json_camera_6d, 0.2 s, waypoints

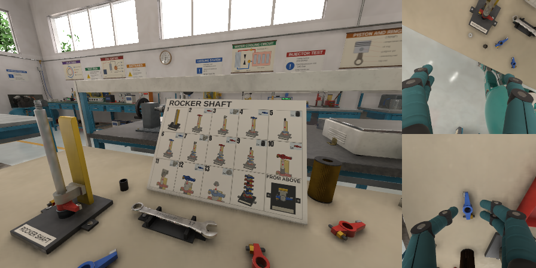R 705 174 196, -8 97 25, -10 24 -97, 40, tips 0 -29 145, 12 28 147, -12 28 147. L -366 -85 83, -1 97 26, 100 -1 8, 126, tips 0 75 145, 12 -74 147, -12 -74 147. Base. Head 5 15. Camera 283, 0 -97 -26
{"right": {"position": [0.705, 0.174, 0.196], "rotation": [0.992, 0.099, -0.074, -0.096, 0.239, -0.966], "gripper": 0.040, "thumb": [0.000, -0.029, 0.145], "index": [0.012, 0.028, 0.147], "middle": [-0.012, 0.028, 0.147]}, "left": {"position": [-0.366, -0.085, 0.083], "rotation": [-0.075, -0.258, 0.963, 0.997, -0.009, 0.075], "gripper": 0.126, "thumb": [0.000, 0.075, 0.145], "index": [0.012, -0.074, 0.147], "middle": [-0.012, -0.074, 0.147]}, "base": [0.000, 0.000, 0.000], "head": [0.086, 0.260]}

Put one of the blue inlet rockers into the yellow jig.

{"right": {"position": [0.705, 0.178, 0.197], "rotation": [0.992, 0.097, -0.075, -0.097, 0.240, -0.966], "gripper": 0.040, "thumb": [0.000, -0.030, 0.145], "index": [0.012, 0.028, 0.147], "middle": [-0.012, 0.028, 0.147]}, "left": {"position": [-0.366, -0.085, 0.083], "rotation": [-0.075, -0.257, 0.963, 0.997, -0.009, 0.075], "gripper": 0.126, "thumb": [0.000, 0.075, 0.145], "index": [0.012, -0.074, 0.147], "middle": [-0.012, -0.074, 0.147]}, "base": [0.000, 0.000, 0.000], "head": [0.085, 0.260]}
